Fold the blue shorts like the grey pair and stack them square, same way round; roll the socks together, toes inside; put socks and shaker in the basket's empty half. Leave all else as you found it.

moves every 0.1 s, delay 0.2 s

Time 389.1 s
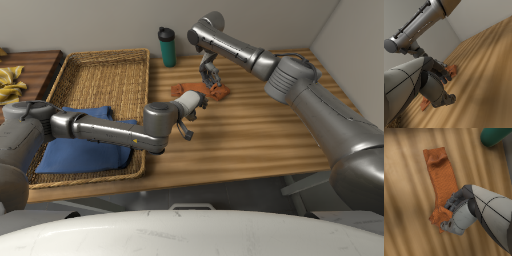C559 R521631388548571448452571552041t514522634i525580635m506579635r488579632e562575331 L502626346521593531448538424038t514477634i525423635m507422635r489422632e389591308 E500558

R499497500503500504500i500499500
R498497500503500504500
R499497500503500503500
R499497501504500503500
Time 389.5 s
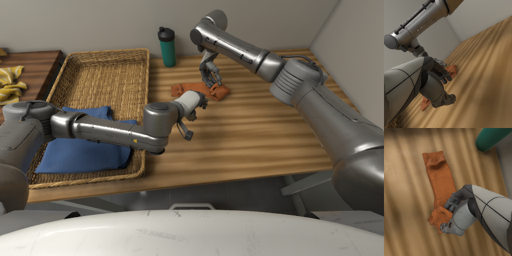C559 R520630388544576452448565555042t514521634i525580635m507580635r488580631e566576330 L502626346521593531448538423038t514477634i525423635m507422635r489422632e389591308 E500558

R499497501504500503500
R499497501503501503500
R498498501503500503500
R498499501503500503500
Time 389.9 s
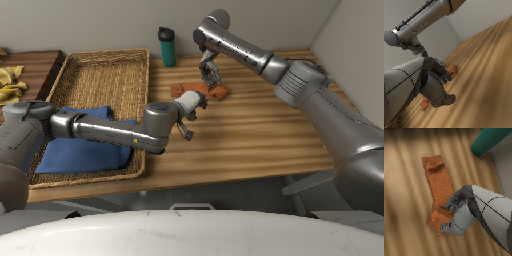C559 R519630389541580456446560559042t514521634i525579635m507580635r488580631e569577330 L502626346521593531448538424038t514477634i525423635m507422635r489422632e389591308 E500558

R499499500502500502500
hold
hold
Ri500501500r500501500
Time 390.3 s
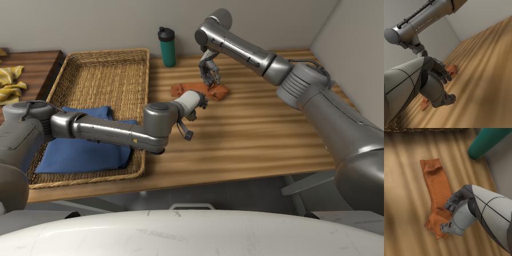C559 R518630390538583458444556561042t514521634i525579635m507580635r488580631e570578329 L502626346521593531448538423038t514477634i525423635m507422635r489422632e389591308 E500558

R501497498502500502500t499496500i500504500m500504500r500504500
R502496498504500503500t499493500i500508500m500507500r500508500
R503496497505500504500t498490500i500510500m500510500r500510500
R503496497505500505500t498489500i500511500m500511500r500511500
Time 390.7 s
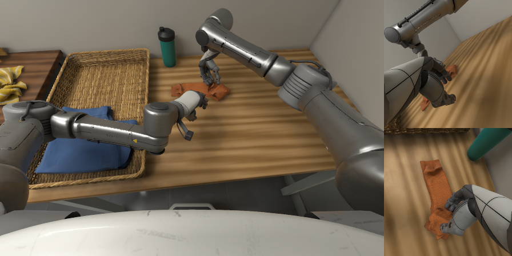C559 R519629390536585461443553562049t513518634i525583635m507583635r488584631e573578328 L502626346521593531448538424038t514477634i525423635m507422635r489422632e389591308 E500558

R503496496506500505500t498489500i500511500m500511500r500511500
R504495496506500506500t498489500i500511500m500511500r500511500
R504495496507500506500t498489500i500511500m500511500r500511500
R504495496507500506500t498489499i500511500m500511500r500511500
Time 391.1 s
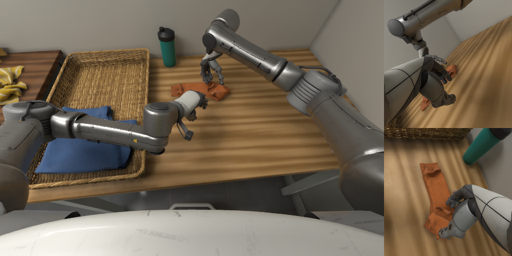C559 R519628390529590468439543566076t511505634i525597635m507597635r488598631e580581325 L502626346521593531448538424038t514477634i525423635m507422635r489422632e389591308 E500558

R505496495507500507500t498489499m500511500r500511500
R505496495508500508500t499492499i500507500m500509500r500508500
R505497495508500507500i500505499
R505498495508500507500e519509486
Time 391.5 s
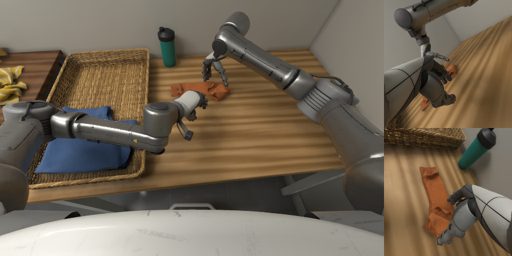C559 R521626389520596479435529570103t509491633i525609635m507611635r488612632e588586320 L502626346521593531448538424038t514477634i525423635m507422635r489422632e389591308 E500558

R506499494508500507500i500501500
R506499493508500508500
R507500493508500508500
R507500493508500508500
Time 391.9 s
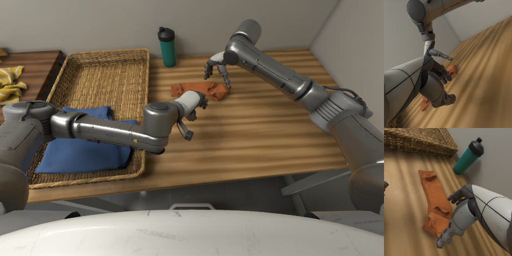C559 R523626387509599491433513573104t509490633i525613635m507613635r488613632e597590314 L502626346521593531448538424038t514477634i525423635m507422635r489422632e389591308 E500558

R507500494508500507500
R506500494508500507500
R505501495507500507500
R503501496507500507500
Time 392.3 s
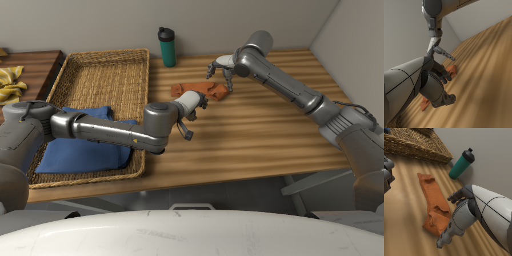C559 R525626385498600502432497573104t509490633i525612635m507613635r488613632e604596305 L501626346521593531448538424038t514477634i525423635m507422635r489422632e389591309 E500558

R502503497507500507500
R501504498507500506500
R499506499506500505500
R497507500506500505500
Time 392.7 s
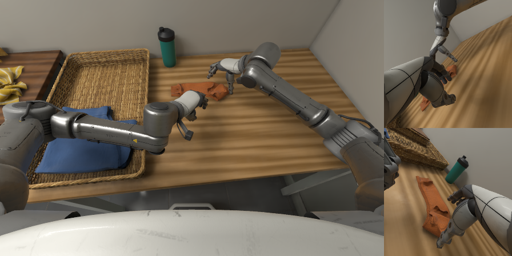C559 R526628385488599513433483572104t509490633i525612635m507613635r488613632e607602298 L501626346521593531448538424038t514477634i525423635m507422635r489422632e389591309 E500558

R497508500505500505500
R498507500504500504500
R499504500
hold
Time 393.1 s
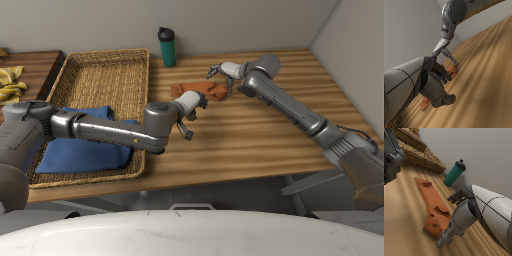C559 R524631386482596519435473571104t509490633i525612635m507613635r488613632e606607293 L501626346521593531448537423038t514477634i525423635m507422635r489422632e389591309 E500558

R499499499
hold
hold
hold
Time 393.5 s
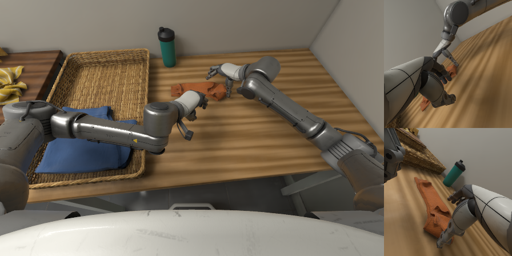C559 R524631386481596520435473571104t509490633i525612635m507613635r488613632e606607293 L501626346521593531448538423038t514477634i525423635m507422635r489422632e389591309 E500558

hold
R499499500
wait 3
R498499501501500500500
R495498504
R493497506
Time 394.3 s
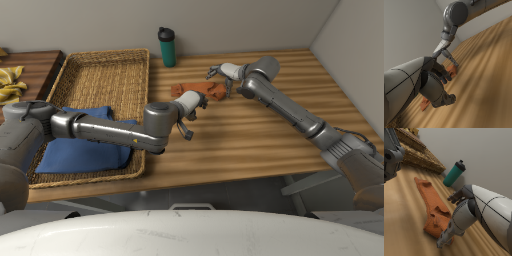C559 R524631386481596520435473571104t509490633i525612635m507613635r488613632e606607293 L501626346521593531448538423038t514477634i525423635m507422635r489422632e389591309 E500558

R493496506
R493495506
R492494506
R491494506
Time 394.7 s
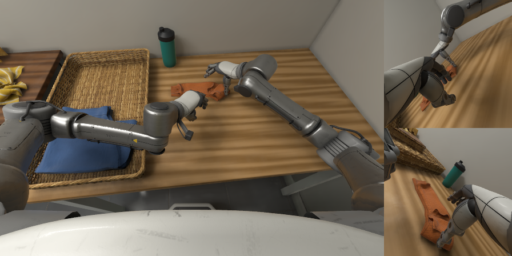C559 R521630389481596521435472571104t509490633i525612635m507613635r488613632e603607296 L502626346521593531448537423038t514477634i525423635m507422635r489422632e389591309 E500558

R490495508
R489496509
R489497509
R490497509
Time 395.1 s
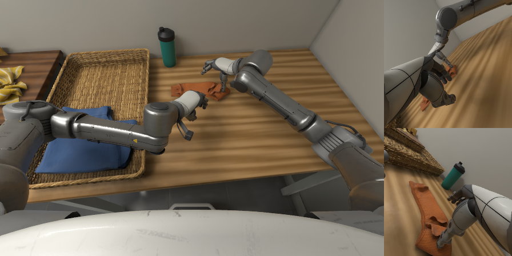C559 R518629392481596520435472571104t509490633i525612635m507613635r488613632e599606300 L502626346521593531448538423038t514477634i525423635m507422635r489422632e389591309 E500558

R490498509
R490499510
R489499510
R490500509
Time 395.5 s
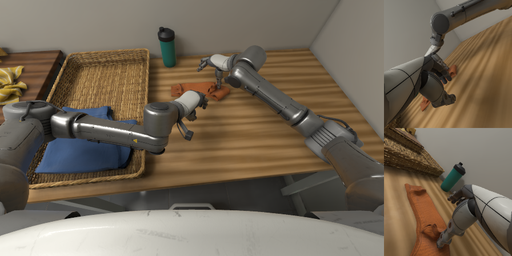C559 R513628397481596520435472571104t509490633i525612635m507613635r488613632e594605304 L502626346521593531448538423038t514477634i525423635m507422635r489422632e389591309 E500558

R490500509
R491501508
R491502507
R492501507
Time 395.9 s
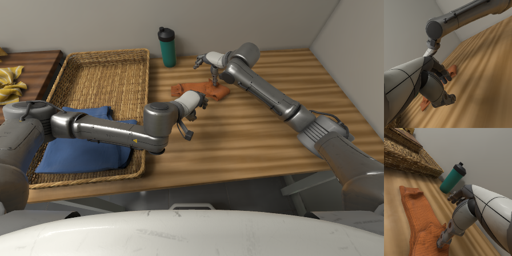C559 R509629401481596520435472571104t509490633i525612635m507613635r488613632e590604308 L502626346521593531448538423038t514477634i525423635m507422635r489422632e389591309 E500558

R493501506
R494501505
R495501504
R497500502
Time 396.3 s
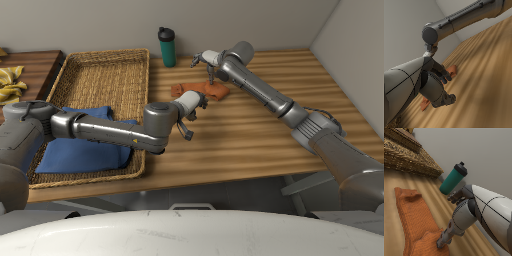C559 R506630404482596520435473571104t509490633i525612635m507613635r488613632e586604310 L502626346521593531448538423038t514477634i525423635m507422635r489422632e389591309 E500558

hold
hold
hold
hold
R502495496499499500500
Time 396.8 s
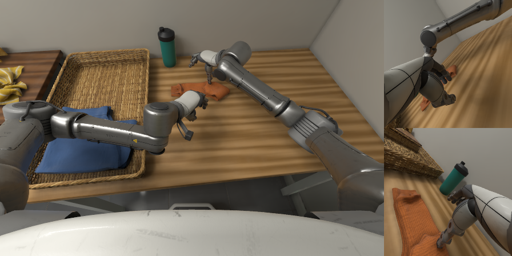C559 R505630405481596521435472570104t509490633i525612635m507613635r488613632e585604310 L502626346521593531448538423038t514477634i525423635m507422635r489422632e389591309 E500558

R504490492498498499500
R506489489497497497500
R508491487497496497500
R510495486496495497500
R513498485496495496500
